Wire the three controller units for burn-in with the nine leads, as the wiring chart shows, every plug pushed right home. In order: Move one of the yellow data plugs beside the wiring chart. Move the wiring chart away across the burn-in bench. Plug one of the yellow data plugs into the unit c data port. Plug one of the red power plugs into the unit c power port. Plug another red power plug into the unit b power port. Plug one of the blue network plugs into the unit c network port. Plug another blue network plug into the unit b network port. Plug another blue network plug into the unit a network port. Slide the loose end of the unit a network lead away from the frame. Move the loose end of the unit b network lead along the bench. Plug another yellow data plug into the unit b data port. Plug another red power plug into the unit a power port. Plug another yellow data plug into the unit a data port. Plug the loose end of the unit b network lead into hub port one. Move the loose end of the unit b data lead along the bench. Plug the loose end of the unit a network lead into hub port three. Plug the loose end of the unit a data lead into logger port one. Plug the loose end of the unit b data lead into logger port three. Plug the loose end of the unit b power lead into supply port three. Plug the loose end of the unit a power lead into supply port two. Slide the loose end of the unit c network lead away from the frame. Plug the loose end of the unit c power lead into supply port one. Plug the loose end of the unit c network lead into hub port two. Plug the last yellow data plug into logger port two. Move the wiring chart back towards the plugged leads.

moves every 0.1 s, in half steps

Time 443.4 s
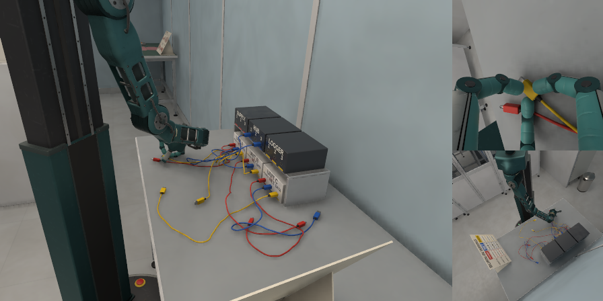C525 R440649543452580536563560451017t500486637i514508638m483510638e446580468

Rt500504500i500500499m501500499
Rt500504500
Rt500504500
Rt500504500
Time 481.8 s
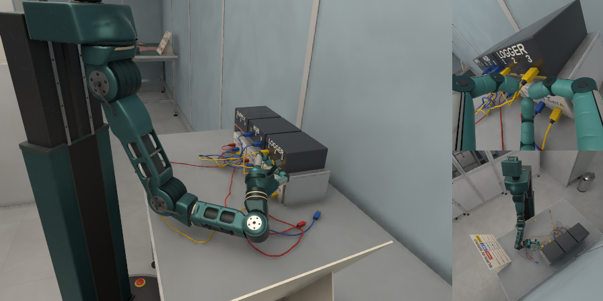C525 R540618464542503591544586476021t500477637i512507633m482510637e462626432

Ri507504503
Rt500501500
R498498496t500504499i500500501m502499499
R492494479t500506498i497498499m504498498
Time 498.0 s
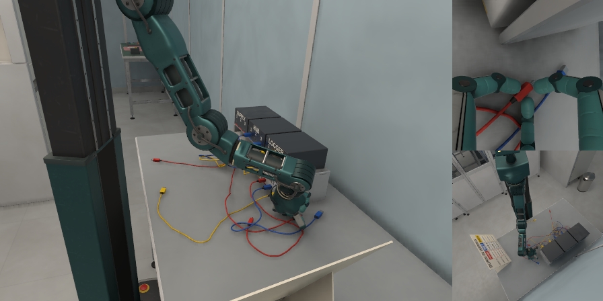C525 R561650446547581536585470456021t500481636i516509637m484509636e490576436

R493500495t500501500
R491502495
R495504497
hold
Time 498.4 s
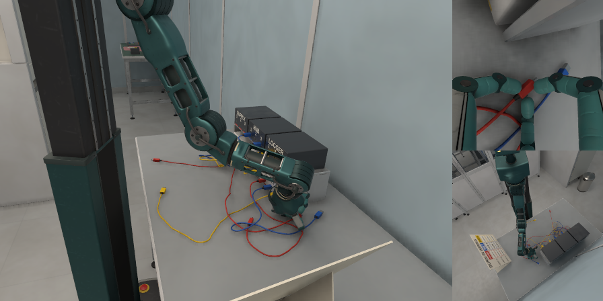C525 R560650446547581536585470456020t500482636i516509637m484509636e489576435

R500504500
Rt500503500i497498500m502499501
Rt500505500i495497500m504498501
hold
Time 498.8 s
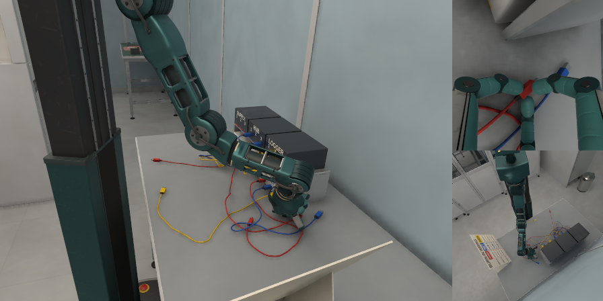C525 R560650445547581535585470456014t500485636i513507637m486508637e489576435

Rt500504500i495497500m504497500
Rt500499500i495497500m500500499
Ri495497499m500500499
Ri495497499
Rt500504498i497498497m505497497
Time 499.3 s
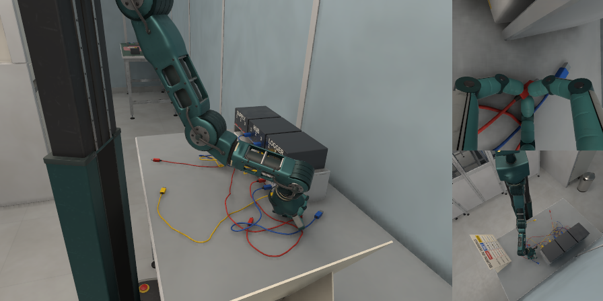C525 R561650445547581536585470456011t500485637i508505637m486508637e489576435

Ri496498497m506497497
Rt500504498
Rt500504498i497498498m506496497
Ri497498498m507496496
Rt500505497i497498498m508496495
R496500501t500506497i497498498m508495495
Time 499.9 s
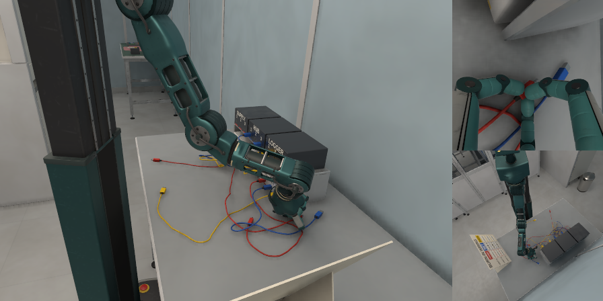C525 R561650445547581536585470456007t500486637i504502633m486508637e489576435

R491480495500504500500t500506496i497498498m509495494
R484460488500512500500t500507496i497498498m510494494
R475448480500528500500t500508495i497498498m511494493
R464448473500540500500i496498498m512493492
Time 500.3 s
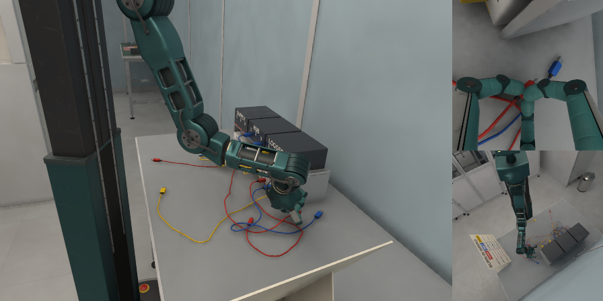C525 R558643443550581531580470448005t500486637i502501632m486508637e481579437

R458448474500546500500t500509494i496498497m512493491
R454448479500548500500m513493490
R448440492500548500500t500510493i496498497m513492490
R443432509500546498500m514492489
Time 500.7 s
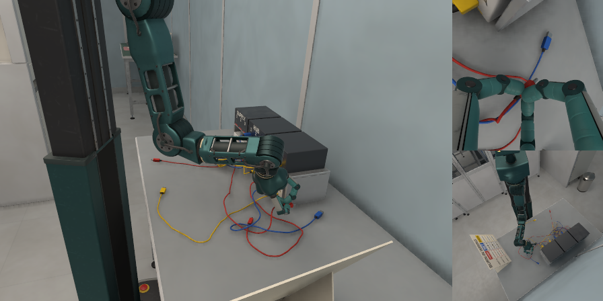C525 R548632438557581512559470425003t500486637i500500631m486508638e465584442

R439428525502542498500t500511492i496498497m515491488
R437432536502538500500
R439438550500530500500t500512491m516490487
R440448561500520500500
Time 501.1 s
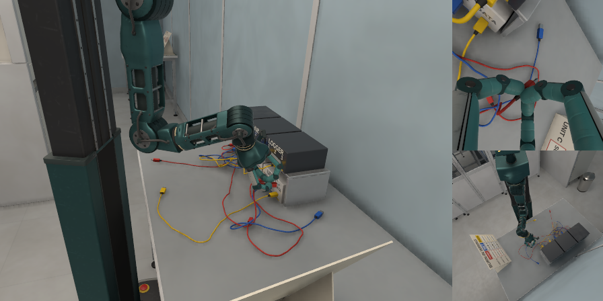C525 R535618444558581497536470412004t500486637i499499630m486508637e448585448

R444460571500506498500
R447472579502496500500
R450482582502486500500
R452488586502478500500i497498497
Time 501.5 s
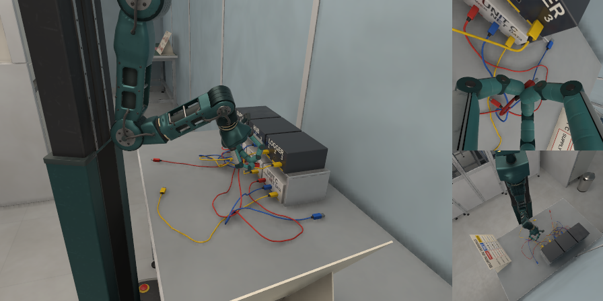C525 R524611460559581497537470412004t500486637i498499630m486508638e435583447

R456492587500470500500
R459496589500466500500
R459498589502466500500
R457498589502468500500
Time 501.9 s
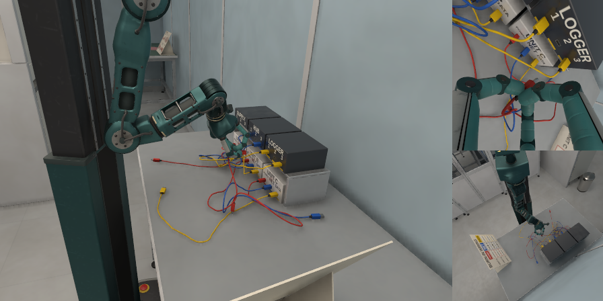C525 R515610479558581509555469422006t500486637i497498628m486508638e433582440

R457500589502470500500
R460500585502472502500
R476500554
R491500522
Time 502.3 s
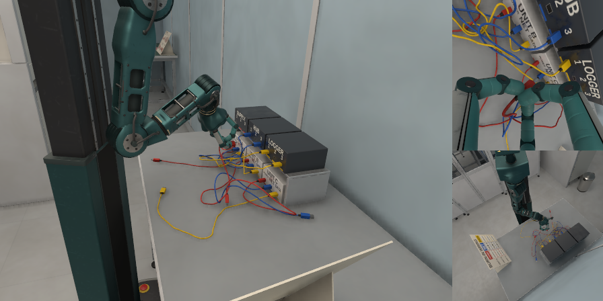C525 R507610495556581520568470433006t500486637i496498628m486508638e438583435

R498500502500498500500t500511492i501500501m514491488
R500500498t500508495i504503504m510493492
Rt500506496i506503505m508494494
Rm508494493
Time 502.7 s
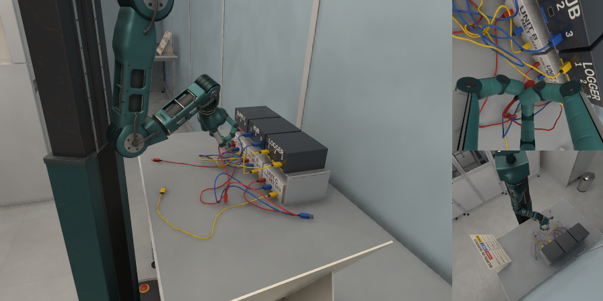C525 R507610495556581520568470433005t500486637i498499629m486508638e438583435

Rm508494493
Rm508494493
hold
hold
hold
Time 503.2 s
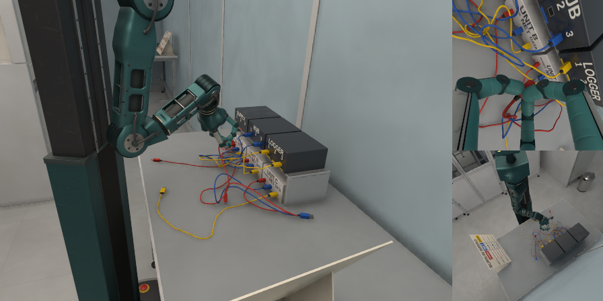C525 R507610495555581520568470433004t500486637i501501632m486508638e438583435

hold
R472494516
R444488531
R429486537m508494493
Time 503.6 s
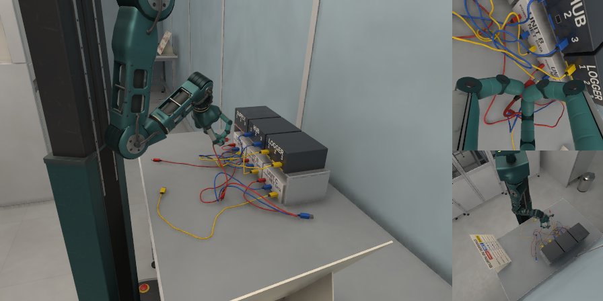C525 R499608499556581520568470433004t500486637i501501632m486508638e438582432

R428488535m508494493
R431490539m508494493
R434492544m508494493
R434494548m508494493
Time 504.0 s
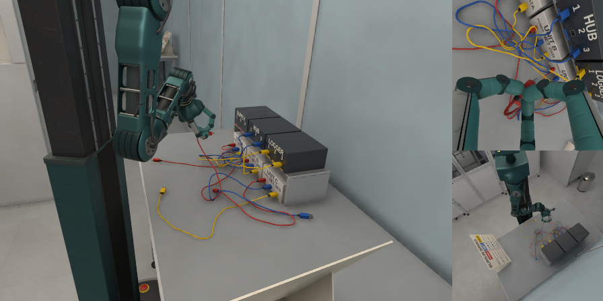C525 R485606508556581520568469433004t500486637i501501632m486508638e445582427

R435498550m508494493
R440498556m508494493
R448500558m508494494
R463504566
